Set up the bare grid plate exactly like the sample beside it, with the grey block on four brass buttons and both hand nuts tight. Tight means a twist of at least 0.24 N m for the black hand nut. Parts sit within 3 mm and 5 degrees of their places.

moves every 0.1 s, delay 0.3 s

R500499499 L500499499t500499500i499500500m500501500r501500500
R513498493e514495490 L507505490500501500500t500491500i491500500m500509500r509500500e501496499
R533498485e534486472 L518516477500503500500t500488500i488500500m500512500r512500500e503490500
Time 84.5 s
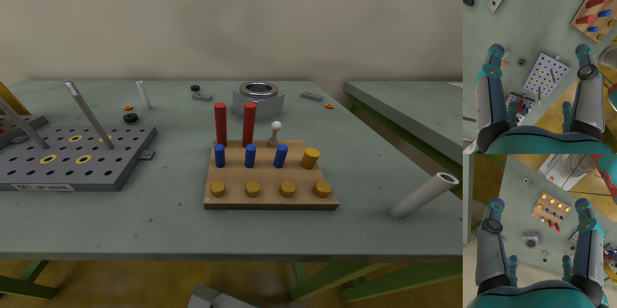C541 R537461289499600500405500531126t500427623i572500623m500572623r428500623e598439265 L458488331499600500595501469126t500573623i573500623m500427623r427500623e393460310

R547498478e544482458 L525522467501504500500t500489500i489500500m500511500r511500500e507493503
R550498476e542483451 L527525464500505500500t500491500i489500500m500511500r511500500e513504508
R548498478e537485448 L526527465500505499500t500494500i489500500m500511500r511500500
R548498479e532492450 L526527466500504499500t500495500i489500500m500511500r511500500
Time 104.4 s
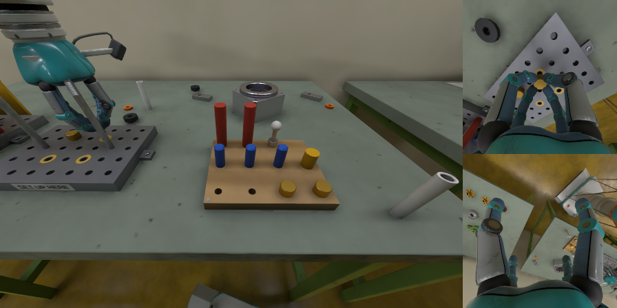C541 R623461252500600500405500531126t500427623i572500623m500572623r428500623e636441189 L435540315500600500600500499017t500515622i515500623m500486623r485500623e370467291

L500501500
L499504500
L499503500
L499501499
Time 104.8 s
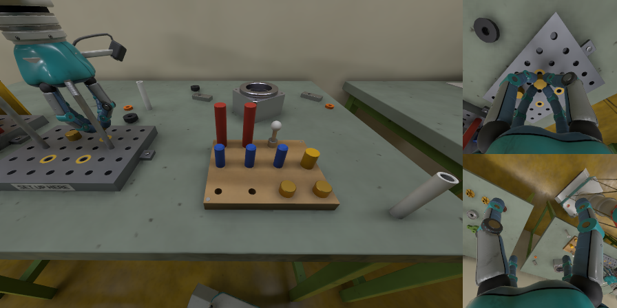C541 R623461252500600500405500531126t500427623i572500623m500572623r428500623e636441189 L435540315500600500600500499017t500516622i515500623m500485623r485500623e370467291

L500501499
L500500499
L499500499
L498500499
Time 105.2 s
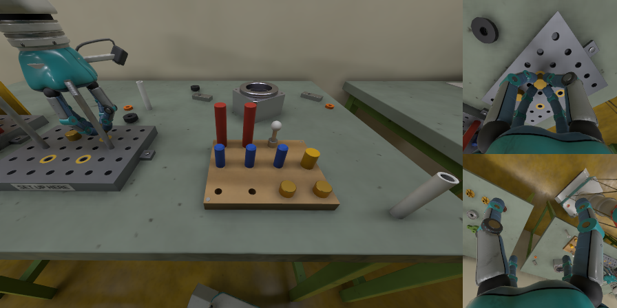C541 R623461252500600500405500531126t500427623i572500623m500572623r428500623e636441189 L435542315500600500600500499017t500516622i515500623m500485623r485500623e370468291

hold
L500499500
L501500500
hold
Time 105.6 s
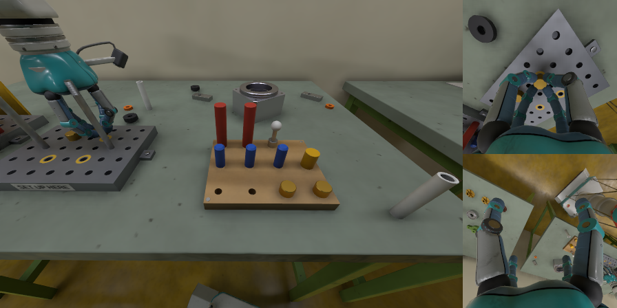C541 R623461252500600500405500531126t500427623i572500623m500572623r428500623e636441189 L434543315500600500600500499017t500516622i515500623m500485623r485500623e370468291

L500499499
hold
L500499500
hold
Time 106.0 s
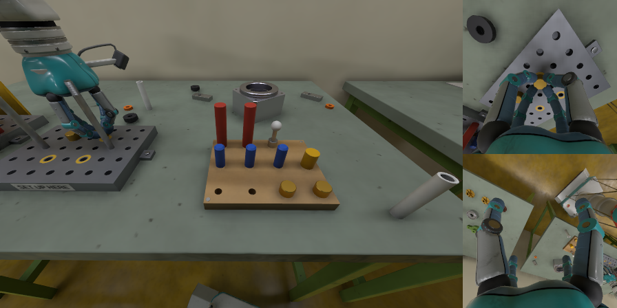C541 R623461252500600500405500531126t500427623i572500623m500572623r428500623e636441189 L434544315500600500600500499017t500516622i515500623m500485623r485500623e370469291

hold
L500502499
L500506499
hold
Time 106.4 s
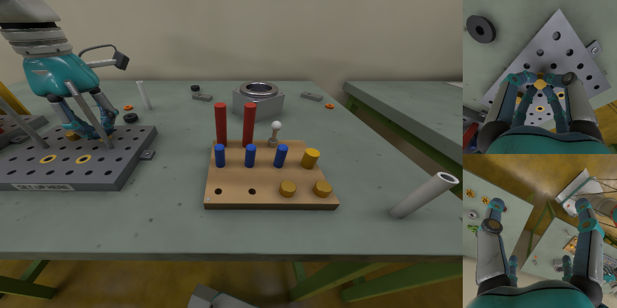C541 R623461252500600500405500531126t500427623i572500623m500572623r428500623e636441189 L434544315500600500600500499017t500516622i515500623m500485623r485500623e370469291

L500500500
Lt500492496i487500493m500513494r513500494
Li486500492m500513493r514500493
Lt500493497i489500495m500511495r511500495
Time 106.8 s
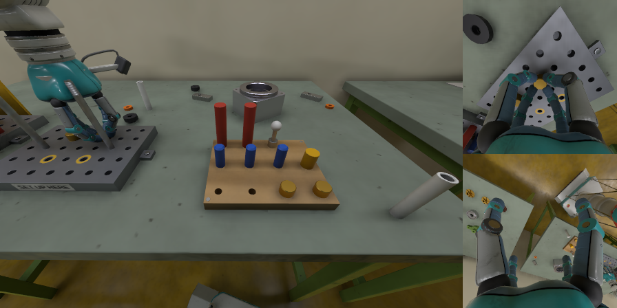C541 R623461252500600500405500531126t500427623i572500623m500572623r428500623e636441189 L434546315500600500600500499017t500516622i515500623m500485623r485500623e370470291

Lt500498499i496500498m500504498r504500498
Lt500501500i501500500m500499500r499500500
L500498500t500502500i502500500m500498500r498500500
L500497500t500503500i503500500m500497500r497500500
L500496500t500504500i504500500m500496500r496500500
L500492499
L500480499i504500500m500496500r496500500
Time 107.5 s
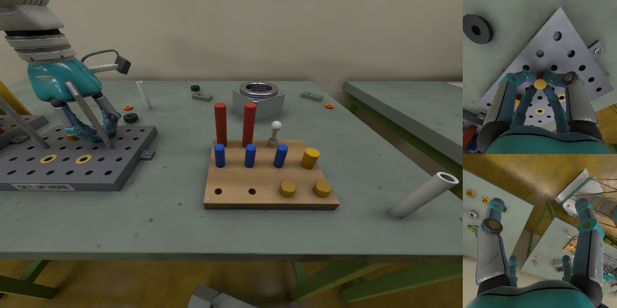C541 R623461252500600500405500531126t500427623i572500623m500572623r428500623e636441189 L434546315500600500600500499021t500517623i517500623m500483623r483500623e370470291

L499468499m500497500
L499460499t500501500
L500457500
L500456500
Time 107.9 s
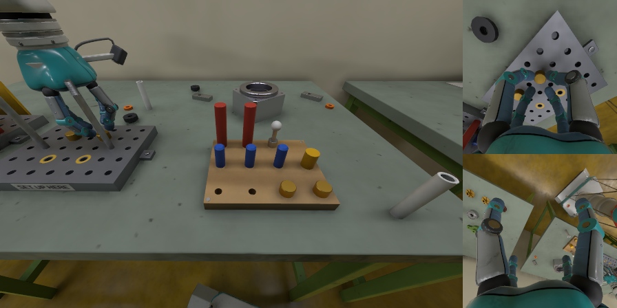C541 R623461252500600500405500531126t500427623i572500623m500572623r428500623e636441189 L434540315500600500600500500028t500521623i520500623m500480623r479500623e370468290

L500456499
L500456499
L500459500
L500475500
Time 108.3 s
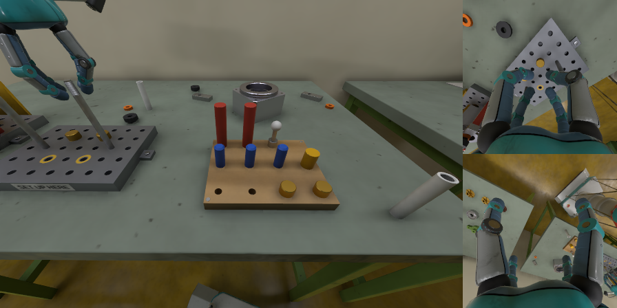C541 R623461252500600500405500531126t500427623i572500623m500572623r428500623e636441189 L434522315500600501600500500030t500522623i522500623m500478623r478500623e368459287

L500491500
hold
hold
L500499499 B499500500
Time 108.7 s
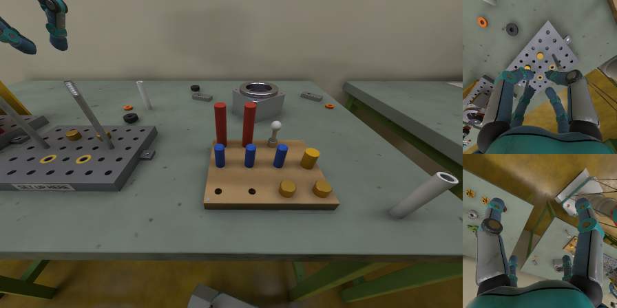C541 R623461252500600500405500531126t500427623i572500623m500572623r428500623e636441189 L434509315500600501600500499031t500522623i522500623m500478623r478500623e368454286

B490500500
B476500500
B463500500
B455500500
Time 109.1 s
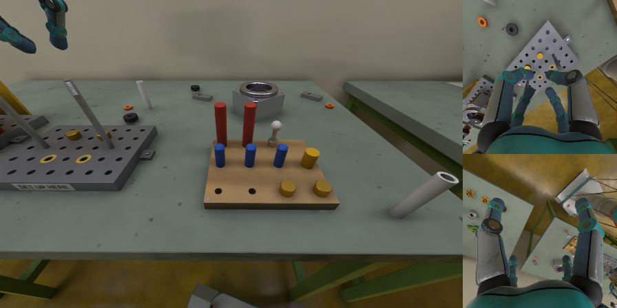C541 R623461252500600500405500531126t500427623i572500623m500572623r428500623e636441189 L434509315500600500600500499031t500522623i522500623m500478623r478500623e368454286

B456500500
B464500500
B478500500
hold
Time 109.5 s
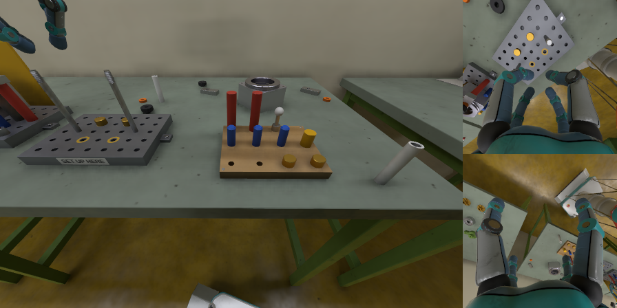C541 R623461251500600500405500531126t500427623i572500623m500572623r428500623e637441192 L434508315500600501600500499031t500522623i522500623m500478623r478500623e369454289

hold
hold
hold
hold
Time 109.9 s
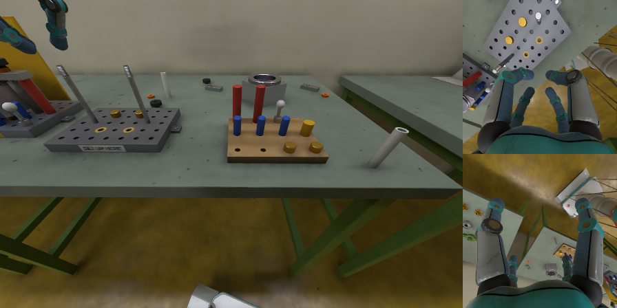C541 R623461251500600500405500531126t500427623i572500623m500572623r428500623e637441189 L434509315500600500600500499031t500522623i522500623m500478623r478500623e368454286

hold
hold
hold
hold
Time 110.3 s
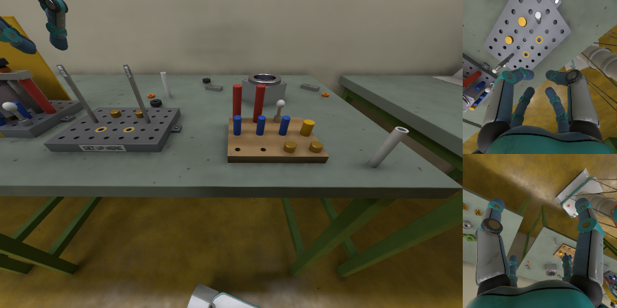C541 R623461251500600500405500531126t500427623i572500623m500572623r428500623e637441189 L434509315500600500600500499031t500522623i522500623m500478623r478500623e368454286

L520504498500497500500t500503500i503500500m500497500r497500500
R500499500 L540510496500494500500
L548512496500493500500i503500500m500497500
L548512496500492500500
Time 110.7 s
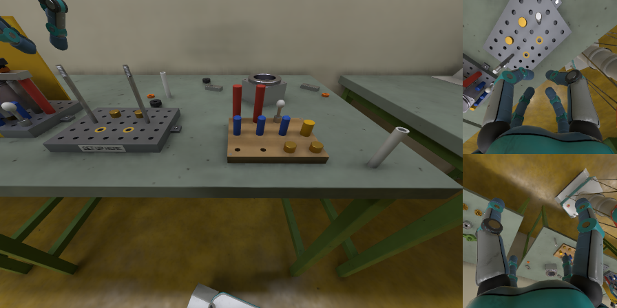C541 R623461251500600500405500531126t500427623i572500623m500572623r428500623e637441189 L435509315500600501600500500031t500522623i522500623m500478623r478500623e368454286

L547513494500492500500
L547513494500492499500
L548513495500492499500
L548513495500493500500e547513523
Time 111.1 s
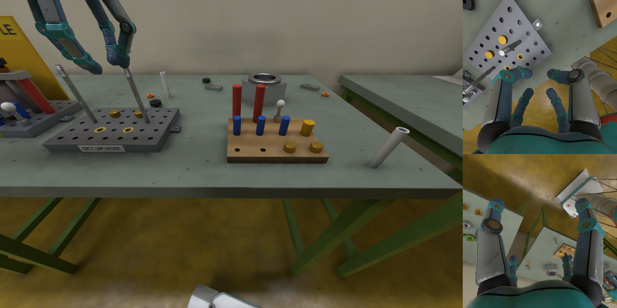C541 R623461252500600500405500531126t500427623i572500623m500572623r428500623e636441189 L456515313499600500599501511036t500525623i525500623m500475623r475500623e382464303

L547512495500493500500
L547513495500493499500
L547514495500492499500
L547513495500492500500
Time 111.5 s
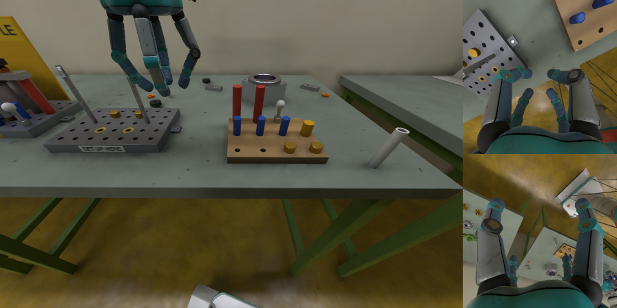C541 R623461252500600500405500531126t500427623i572500623m500572623r428500623e636441189 L477522311499600500597501523037t500525623i525500623m500475623r475500623e403472316

L547512495500493500500
L547512495501493499500
L547513495501493499500
L546514495500493500500
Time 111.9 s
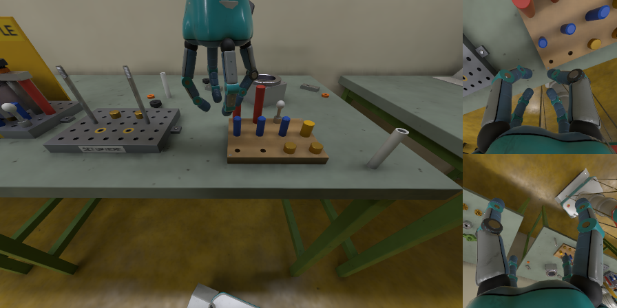C541 R623461252500600500405500531126t500427623i572500623m500572623r428500623e636441189 L498529310499600500594501534037t500525623i525500623m500475623r475500623e425478321

L544516496500493500500
L539517496500494499500
L523511497500496499500
L507504498
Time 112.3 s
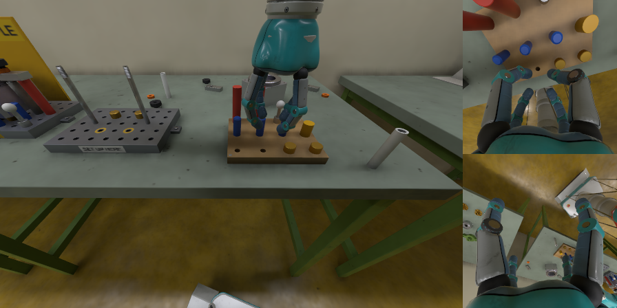C541 R623461252500600500405500531126t500427623i572500623m500572623r428500623e636441189 L519535308499600500590501544037t500525623i525500623m500475623r475500623e446482319

L499501499
hold
hold
hold
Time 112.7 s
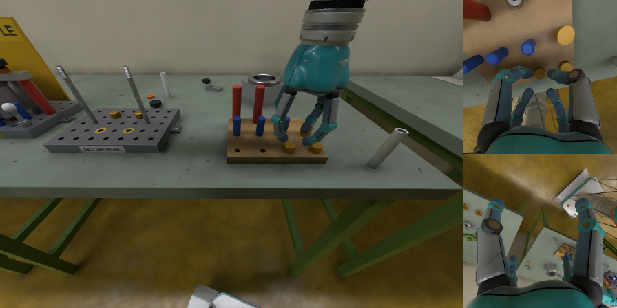C541 R623461252500600500405500531126t500427623i572500623m500572623r428500623e636441189 L528540307500600500588500548037t500525623i525500623m500475623r475500623e456485316

hold
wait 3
L500508499
L500518499
L501517500
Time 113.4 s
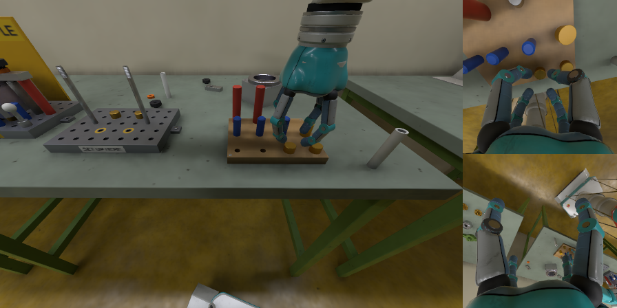C541 R623462252500600500405500531126t500427623i572500623m500572623r428500623e636441189 L527540307500600500588500548037t500525623i525500623m500475623r475500623e456485316

L500511500
L500505499
hold
hold
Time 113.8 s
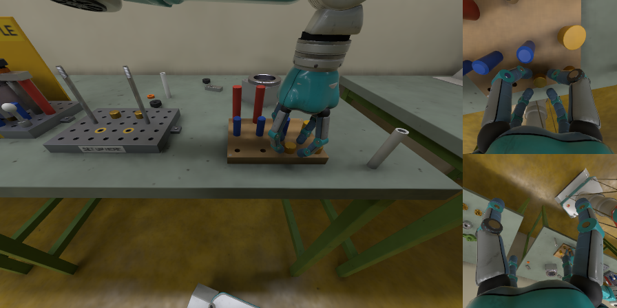C541 R623461252500600500405500531126t500427623i572500623m500572623r428500623e636441189 L527546307500600500588500548037t500525623i525500623m500475623r475500623e456488315

Lt500497501i496500500m500504500r504500500
Lt500496500i495500500m500505500r505500500
Lt500496500m500505500r505500500
Lt500495500i495500500m500505500r505500500
Lt500496500i495500500m500505500r505500500
Lt500496500i495500500m500505500r505500500
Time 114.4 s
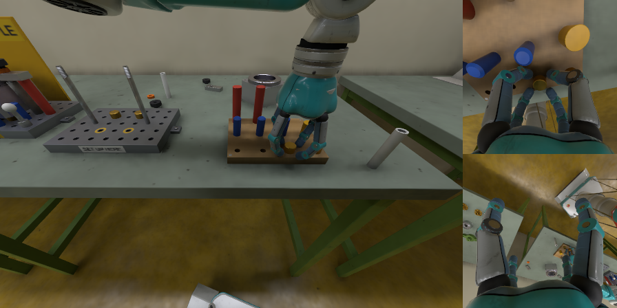C541 R623461252500600500405500531126t500427623i572500623m500572623r428500623e636441189 L528548307500600500588500548033t500523623i523500623m500477623r477500623e456489315

Lt500495500i495500500m500505500r505500500
L500497499i495500500m500505500r506500500
L500491499t500499500i499500500m500502500r502500500
L497484500t500496497i492500496m500508496r507500496
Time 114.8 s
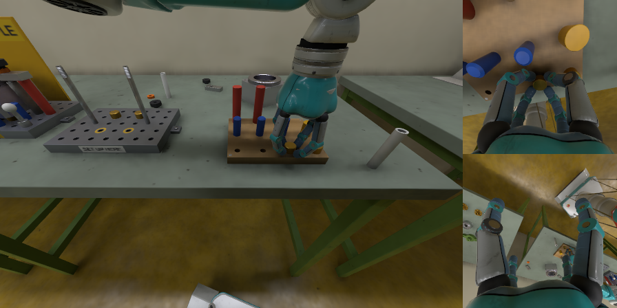C541 R623461252500600500405500531126t500427623i572500623m500572623r428500623e636441189 L528548307500600500588500548022t500518623i518500623m500482623r482500623e456489315

L485477502501502500500t500491495i486500492m500514492r513500492
L472474504500504500500t500488494i482500490m500517490r517500490
L461477506500506500500i484500491
L454481507500507500500
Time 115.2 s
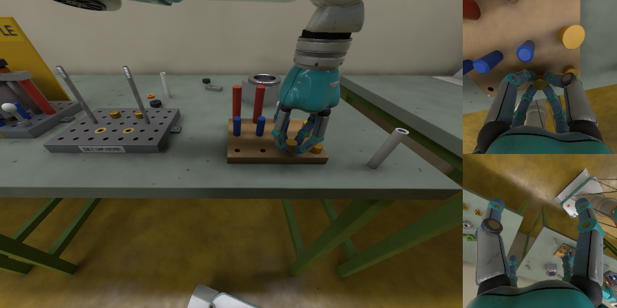C541 R623462252500600500405500531126t500427623i572500623m500572623r428500623e636441189 L527545307500600500588500548019t500517624i516500624m500484624r484500624e456487316

L452483507500507500500m500515492
L452483508500507500500
L452483508500507501500
L452483507500507501500
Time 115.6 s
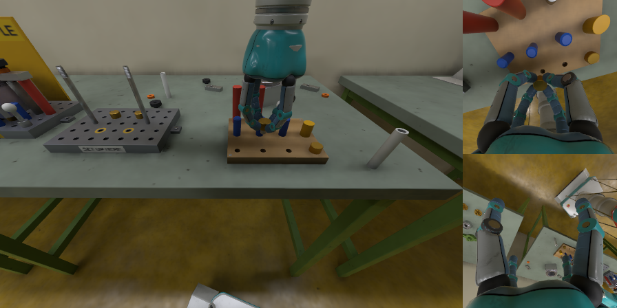C541 R623462252500600500405500531126t500427623i572500623m500572623r428500623e636441189 L511536310500600500591500541017t500515623i515500623m500486623r485500623e440482320

L452483507500507500500
L452483508500507500500
L452483508500507501500
L453483507500507501500
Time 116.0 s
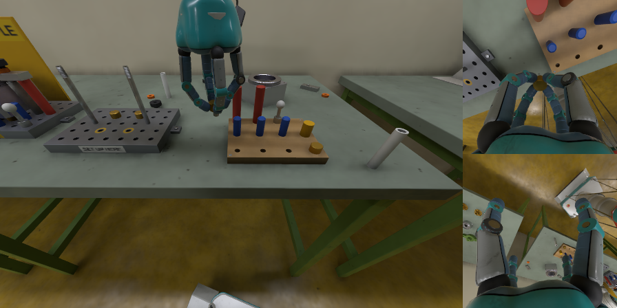C541 R623462252500600500405500531126t500427623i572500623m500572623r428500623e636441189 L490529313500600501595500531017t500515623i515500623m500486623r485500623e418477320

L453483507500507500500
L452483508499507500500
L451483508500507501500
L452483507500507501500
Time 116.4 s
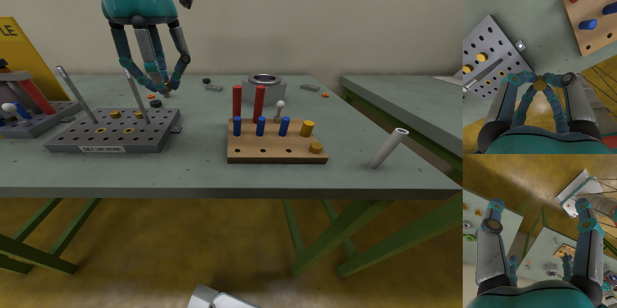C541 R623462252500600500405500531126t500427623i572500623m500572623r428500623e636441189 L469522317500600501598500520017t500515623i515500623m500486623r485500623e397470313

L452483507500507500500
L452486508500507500500
L456500507500507501500
L462516506500506501500
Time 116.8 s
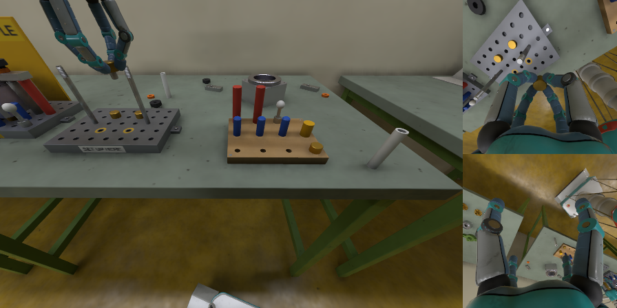C541 R623461252500600500405500531126t500427623i572500623m500572623r428500623e636441189 L448516320500600500600500510017t500515623i515500623m500486623r485500623e378463300

L477533504
L491544501500501500500
L498549500
L500546500
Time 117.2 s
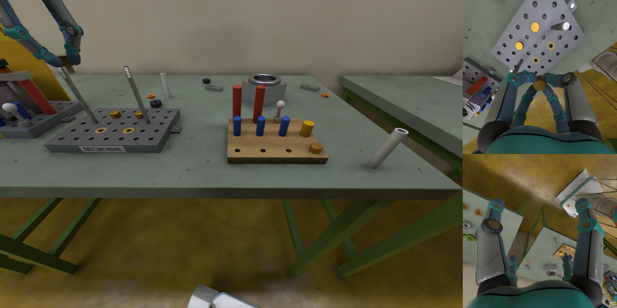C541 R623461252500600500405500531126t500427623i572500623m500572623r428500623e636441189 L429516323500600500600500500017t500515623i515500623m500486623r485500623e368457286

L500531499i484501492r515501492e503512506
L500515499
L500504499
hold
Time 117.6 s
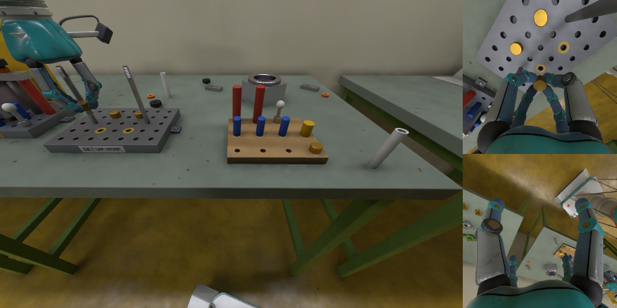C541 R623461252500600500405500531126t500427623i572500623m500572623r428500623e636441189 L426537324500600500600500499017t500515623i515500623m500486623r485500623e367464287

hold
L500498500
hold
hold
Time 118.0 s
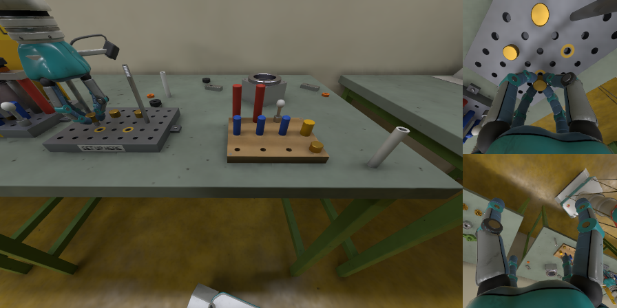C541 R623461252500600500405500531126t500427623i572500623m500572623r428500623e636441189 L426541323500600500600500499017t500515623i515500623m500486623r485500623e368465288

L500501500
L500504500
L500504499
L500502499
L500501498t500489494i484501491r515501492
Li484501491r515501492
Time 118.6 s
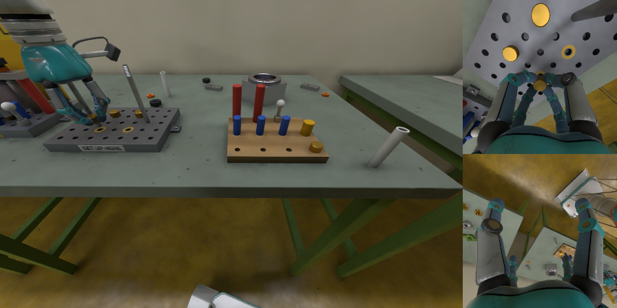C541 R623461252500600500405500531126t500427623i572500623m500572623r428500623e636441189 L427542324500600500600500499017t500515623i515500623m500486623r485500623e368466288

L499500499i484501491r515501492
Li484501491r515501492
Li484501491r515501492
L500499500i484501491r515501492
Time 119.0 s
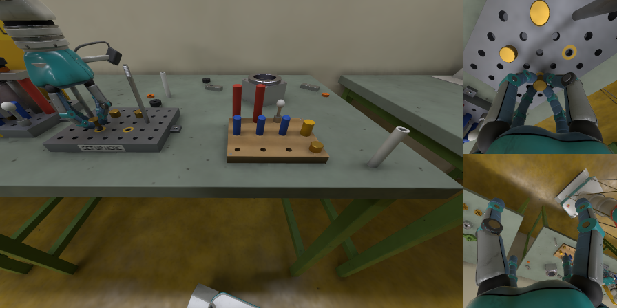C541 R623461252500600500405500531126t500427623i572500623m500572623r428500623e636441189 L427544323500600500600500499017t500515623i515500623m500486623r485500623e368466288

L500500500i484501491r515501492
L500501500i484501491r515501492
Li484501492r515501492
Li484501491r515501492
